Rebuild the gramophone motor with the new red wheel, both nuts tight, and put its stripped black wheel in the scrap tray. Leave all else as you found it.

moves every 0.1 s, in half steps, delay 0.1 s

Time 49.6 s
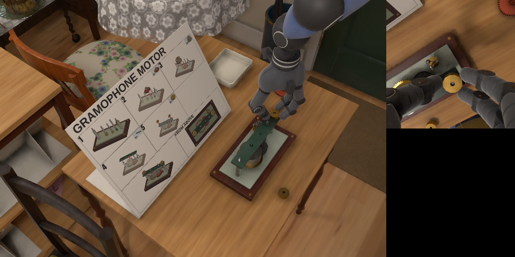C554 R548691400500600500595500531025t500476676i515524678m485522678e645566432

hold
Rm500502500
hold
R501498497500520500500m500499500
R499498498500556500500e499510509
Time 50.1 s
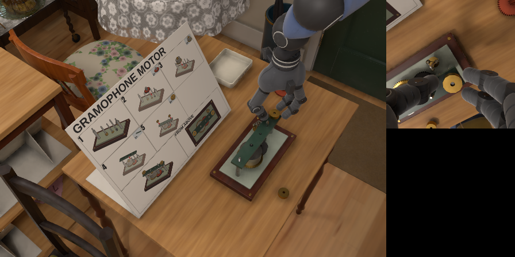C554 R548691400500600501596500528032t500472676i515526678m485527678e646566433

R499498498500580500500
R500496496500586500500
R507496495500566500500e507514510
R517496495500532500500
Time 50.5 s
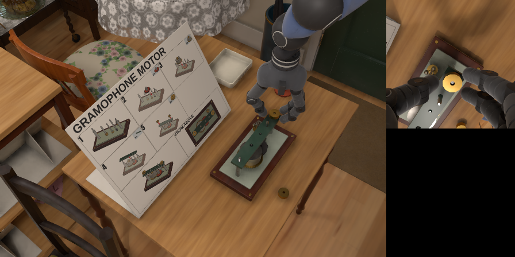C554 R548691400500600500596500471031t500472676i515526678m485526678e646569435

R519494488
R509490476
R506490467t500505499
R513492464t500508499
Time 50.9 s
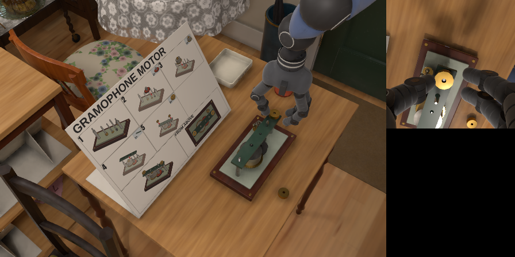C554 R551690397500600500593500463037t500467678i515526678m485526678e647568434

R523494473t500509499
R531500487t500509498
R535504500
R532508513e527506508
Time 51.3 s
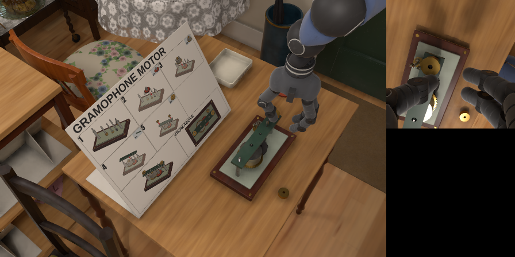C554 R556690392499600500593501464030t500473677i515526678m485526678e651568435

R524506525
R514500527t500498501
R503498527502500499500t500495501
R495498528t500495501
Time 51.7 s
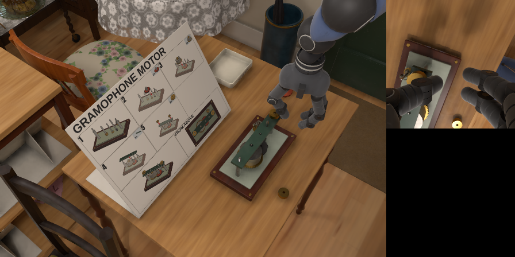C554 R560691398500600500593500464026t500477675i515526678m485526678e657569437

R484498524t500493502
R475498517t500493502
R467498505t500492502
R466498491t500491502
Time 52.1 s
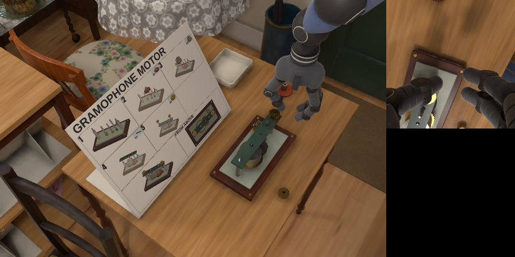C554 R557691403500600500593500464027t500476675i515526678m485526678e654570437

R469496478t500491502
R477496466t500494502e472494490
R487494464t500499501
R498490464t500502500
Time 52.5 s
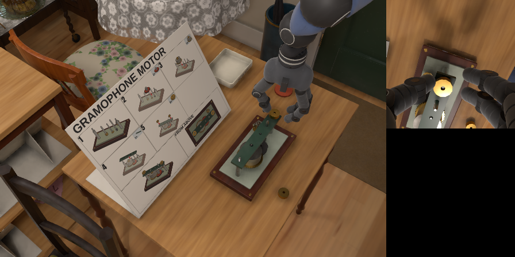C554 R551691399500600501593500464038t500466678i515526678m485526678e647568434

R508492468t500504499
R519496472t500506499
R526500480t500507499
R534502492t500508498
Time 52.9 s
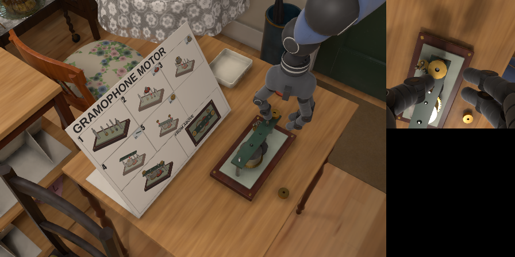C554 R553690393500600501593501464038t500466678i515526678m485526678e649568434

R533506506t500510498
R530508520t500508498e529508512
R523508534t500505499e525508509
R512502532t500499500
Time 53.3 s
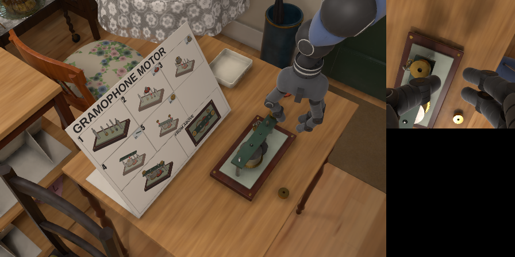C554 R559691395499600501594501465027t500477676i515526678m485526678e655569436

R498496527t500497501
R489496524t500496501
R480498519t500495502
R471498513t500494502
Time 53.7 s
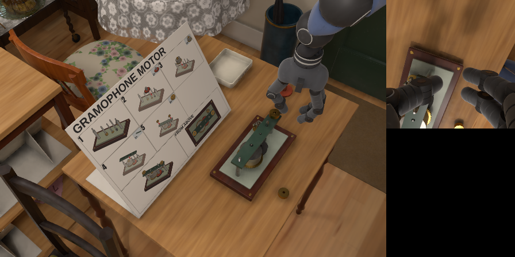C554 R559691402500600500593500464026t500478675i515526678m485526678e656570437

R467498499t500492502
R466498486t500491502
R470498471t500490502e470494491
R482498462
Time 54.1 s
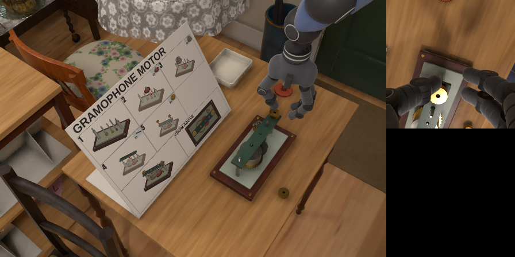C554 R553691403500600500593500463033t500470677i515526678m485526678e649569435

R493494464
R502492464t500503500
R514492468t500504500
R524496475t500506500
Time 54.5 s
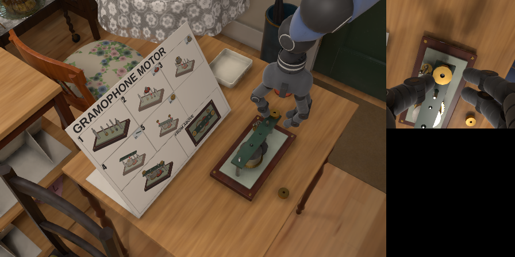C554 R551690395500600501593500464037t500466678i515526678m485526678e647568434

R529500487t500507499
R534504498t500509498
R534508514t500509498
R526508526t500506499e529508512
